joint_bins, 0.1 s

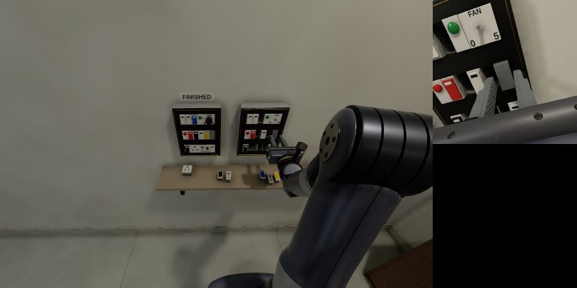R joints 20 25 119 -24 -58 13, 565 -101 1036, 100 0 3, 0 -100 0, 28. Torso joints 423. Base. Camera 26 152 1459, 77 -1 -64, -2 -100 0

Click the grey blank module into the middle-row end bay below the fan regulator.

128 128 128 128 128 128 0 128 128 128 128
